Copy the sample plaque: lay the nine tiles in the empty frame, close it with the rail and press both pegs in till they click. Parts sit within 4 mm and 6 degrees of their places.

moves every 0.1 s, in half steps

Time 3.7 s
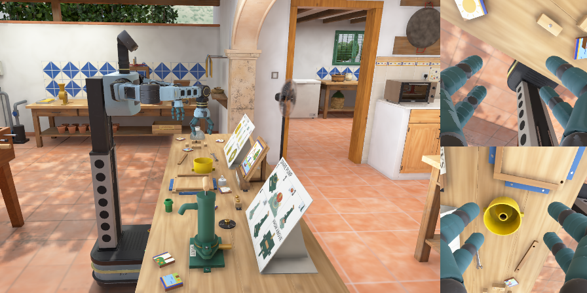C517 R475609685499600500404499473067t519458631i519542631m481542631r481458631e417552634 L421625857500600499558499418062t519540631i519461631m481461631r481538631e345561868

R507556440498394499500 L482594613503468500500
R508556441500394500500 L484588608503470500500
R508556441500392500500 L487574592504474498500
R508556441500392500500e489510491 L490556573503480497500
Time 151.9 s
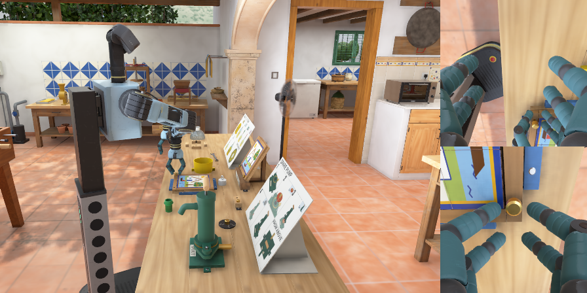C517 R439666683500600500400500493025t519480631i519521631m481517631r481483631e461580616 L424649721501600500600499506069t518542631i519457632m481457631r481542631e354566737

R498492496i500498500
R500484497
R503480497
R507482498
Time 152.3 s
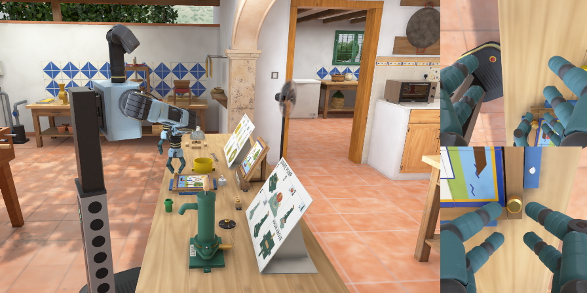C517 R439664683500600500400500493022t519481631i519519631m481519631r481481631e462579616 L424649721501600500600499506069t518542631i519457632m481457631r481542631e354566737

R517488499
R525494498
R523502498
R515508497
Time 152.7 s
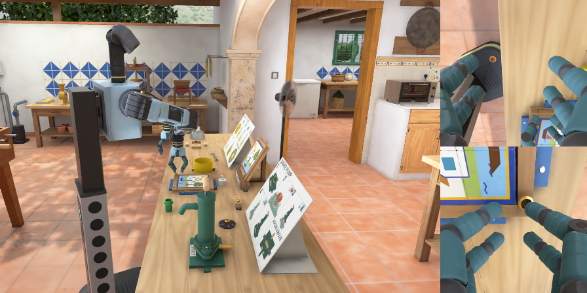C517 R443663684500600500400500493022t519481631i519519631m481519631r481481631e463578615 L424649721501600500600499506069t518542631i519457632m481457631r481542631e354566737

R505512497
R503518497
R503522497
R503522497i500497501
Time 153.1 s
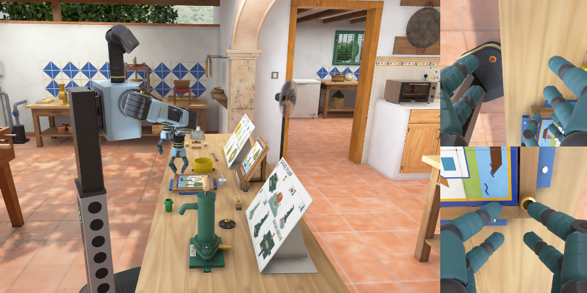C517 R443664684499600500400499493024t519481631i519522630m481519631r481481631e462579616 L423649721501600500600499506069t518542631i519457632m481457631r481542631e354566737

R505520497i500496501
R504516498
Ri500495501
Ri500494501
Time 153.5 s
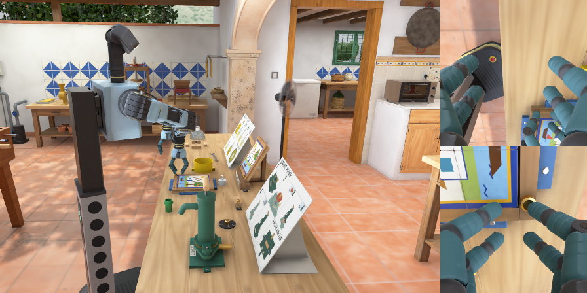C517 R443665684498600499400498493025t519481631i519522631m481519631r481481631e461580616 L423649720501600500600499506069t518542631i519457632m481457631r481542631e354566737

Ri500494501
R505514497i500494501
Ri500493501
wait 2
R505502497t500494500i500500501m500507500r500493500
R508486497i500501500
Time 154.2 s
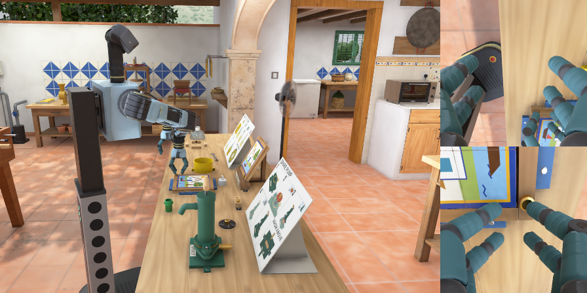C517 R443665684498600499400498493025t519480631i519521632m481520631r481480631e462580616 L423649720501600500600499506069t518542631i519457632m481457631r481542631e354566737

R507462495i500501500
R506438490503496497500i500501499
R510430479501484498500t500499500i500503499
R520434467500466500500i500503499
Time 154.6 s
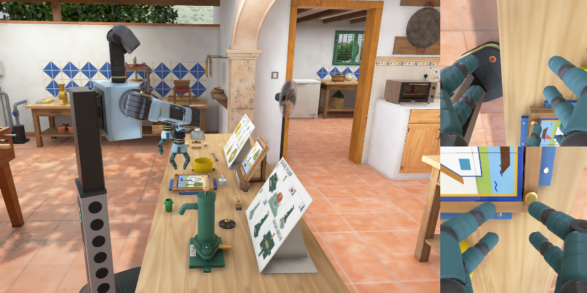C517 R445656683500600501401500490032t519475631i519523632m481525631r481475631e467575613 L424649721501600500600499506069t518542631i519457632m481457631r481542631e354566737

R541450446500442500500
R562464424500422500500
R578480406499406502500i500501500
R584490396499400502500
